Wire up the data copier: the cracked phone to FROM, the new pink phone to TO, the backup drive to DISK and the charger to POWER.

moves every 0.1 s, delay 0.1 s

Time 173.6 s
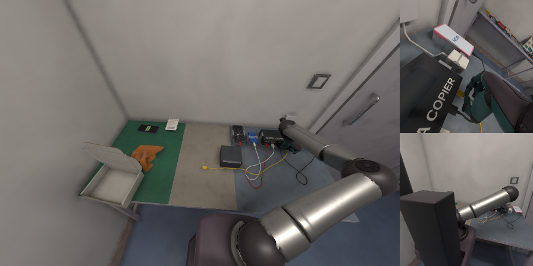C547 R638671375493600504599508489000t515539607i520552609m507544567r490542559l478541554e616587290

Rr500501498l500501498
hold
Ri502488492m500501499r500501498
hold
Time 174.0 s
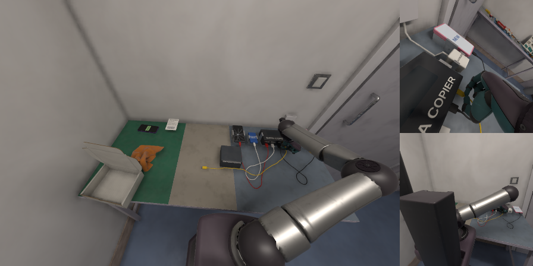C547 R637671375493600504599508489000t515539607i520552609m507544564r490543557l478542552e616587290

hold
hold
R497499499t504514492i503486490
R497499495t505516490i504484488m500499501r500499501l501499501
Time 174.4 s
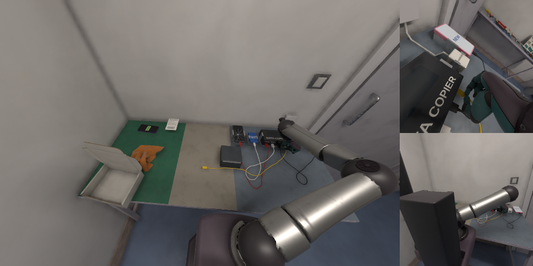C547 R637671375493600504599508489000t515539607i519552609m507545563r490543556l478542551e616587291

R497499492t505517489i504483487m500499502r500499502
R498499489l501499502
Rt503518488i504482487
hold
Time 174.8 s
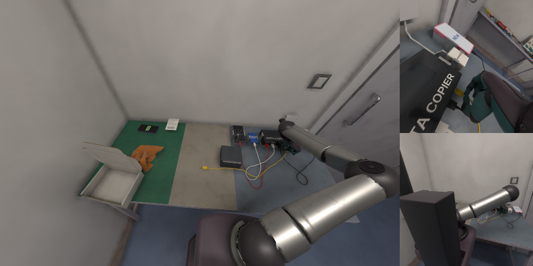C547 R636671372493600504599508490000t517539607i519552609m507544565r490542558l479541553e617586288

Rt503519488i504481486
Rt503515491i503485489m500501499r500500499l500501499
Rt503514491i503486489m500501498r500501498l500501498
hold
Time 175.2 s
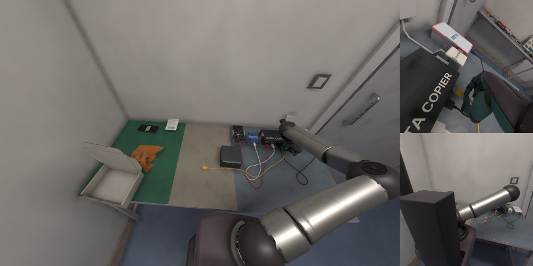C547 R636671372493600504599508490000t517539607i519552609m507545565r490542558l478541553e617585287

hold
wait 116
R500498500
R501498500
R502498501
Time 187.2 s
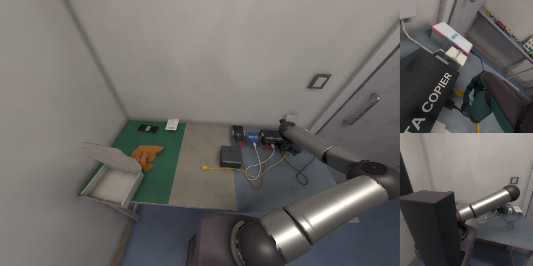C547 R636671372493600504599508490000t517539607i519552609m507545563r490543556l478542551e617585287

R502498502
hold
hold
hold
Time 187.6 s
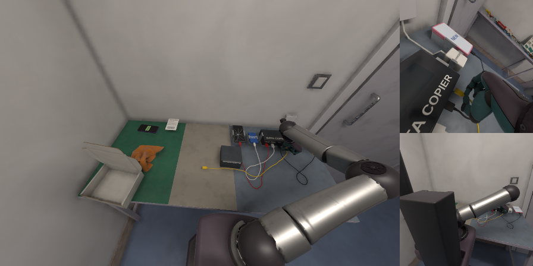C547 R637671372493600504599508490000t517539607i519552609m507545563r490543556l478542551e617585288

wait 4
R500499500
hold
R500499501
R500499502
hold
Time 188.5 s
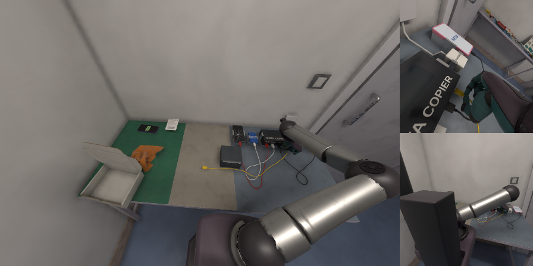C547 R637671373493600504599508490000t517539607i519552609m507545563r490543556l478542551e617585288

R499499502
R499499502
R499499503
R499499503
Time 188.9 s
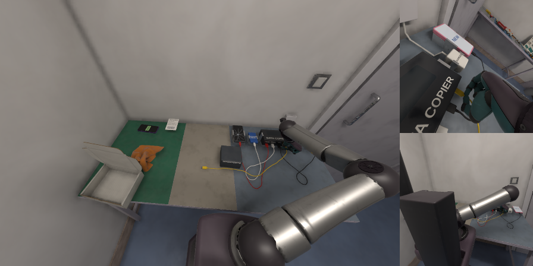C547 R637671374493600504599508489000t517539607i519552609m507545563r490543556l478542551e617586289

R499498503t503517489i504484487
R499498503t503519487i504482485
Rt504521485i505480483
Rt505524483i506478481
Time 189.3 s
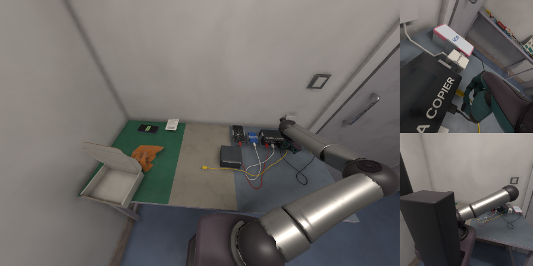C547 R638671374493600504599508489000t516539607i519552609m507545563r490543556l478542551e617586290

Rt505526480i506476478
Rt506526479i507475477
hold
R499499503
R499499505
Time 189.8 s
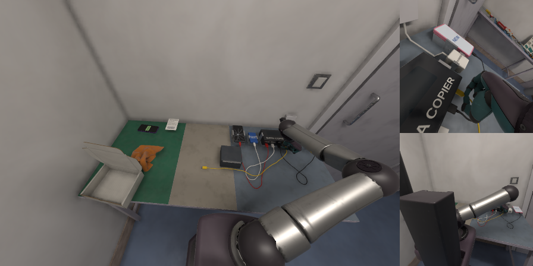C547 R638671374493600504599508489000t516539607i519552609m507545563r490543556l478542551e617586290

R499500507
R499499508
R498499510
R498499512
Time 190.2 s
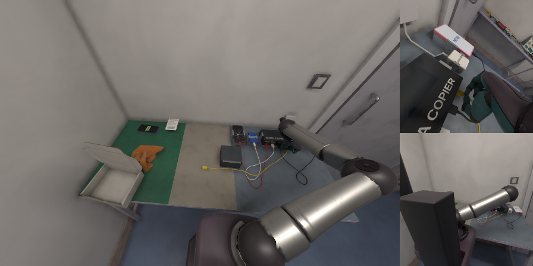C547 R638671375493600504599508489000t516540607i519552609m507545563r490543556l478542551e616587291

R498499511
hold
hold
hold
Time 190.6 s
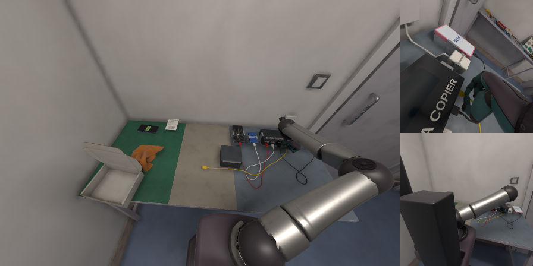C547 R638671377493600504599508489000t516540607i519552610m507545563r490543556l478542551e616587293

R498498506t506525480i506475478
R498498503t505519486i505482484m500500502r500499501l500499501
R498497500t503505495i501497494m500497505r500498506l501498503
R497496498t502494499i499509498m499499509l501498507
R497489496t502491500i499510499
R498480493500500499500t501493501i499507500m500500505r500500502
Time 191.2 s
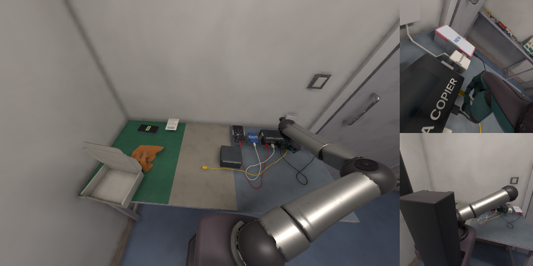C547 R637671376493600504599508489000t517540605i519555608m507543568r490541561l479540555e616586291

R497465490500498497500t500489502i499510500m500500502r500500502l500500502e497480487
R491455489500495494500i499507500m500500502e494472483
R476456489500489493500r500500502l500500501e492468481
R458465488500483493500t500499499e490467481
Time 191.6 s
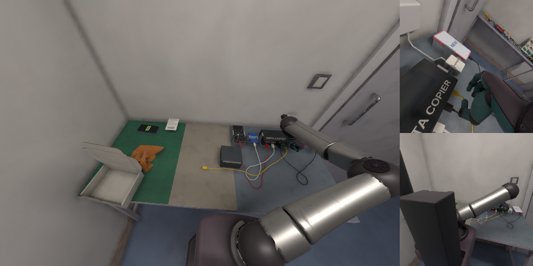C547 R637662373495600504599505491013t517527607i517567608m506543573r490541564l479539559e615581287

R443479487500479495500t500500499r500499501e490471482
R434489486500478497500r500499501e491476485
R430496485500478499500e492481488
R429499485499477500500e492484491
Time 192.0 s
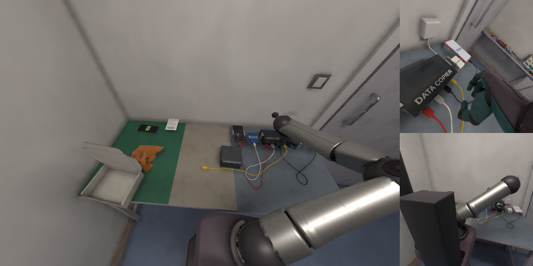C547 R622654370501600504599499512015t518526607i517568608m506544574r490540565l479539559e612571281

R429500485499477500500e492486494
R428499485500477500500e492488497
R429499485500478500500e492489500
R429499485500478501500e492491503
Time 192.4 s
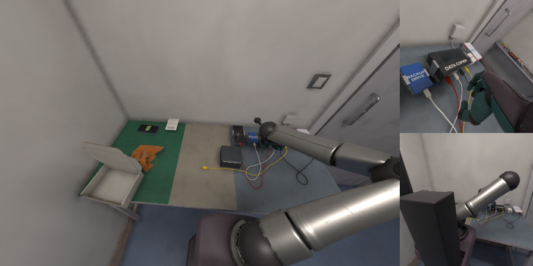C547 R599653365501600504593498536015t517526607i517568608m506544574r490540566l479539559e610566279

R429500485500478501500e491492507
R428500485500477501500e491494511
R429500485500478500500e490495515
R429500485500477500500e489496519
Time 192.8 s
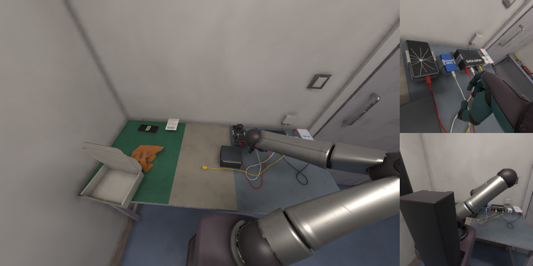C547 R576653361500600504581498558015t517526607i517568608m506544574r490540566l479539559e607563281

R429500485499478500500e487497522
R429499485499477500500e485498525
R429499485500478501500e483499528
R430499485500478501500e481499531
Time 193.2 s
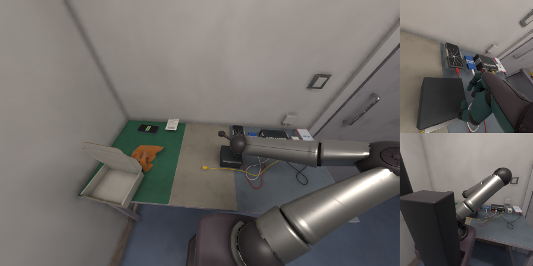C547 R553653357499600503564498576015t517526607i517568608m506544574r490540566l479539559e603562288

R430500485500478501500e478501534
R430503485500477500500e475503537
R435514486500476500500e475510540
R442527488500474500500e478518543
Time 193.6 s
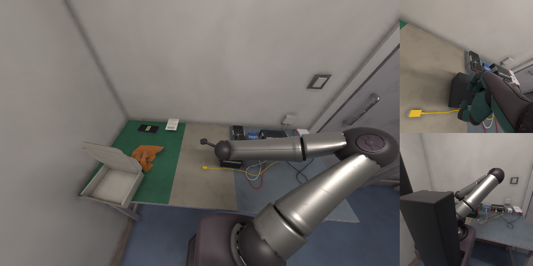C547 R531654352498600503544498590015t517526607i517568608m506544574r490540566l479539559e596562298

R457543490500475501500e485529543
R471553493500477501500e492536540
R484551495500483501500e496537532
R491543496500489500500e498531525
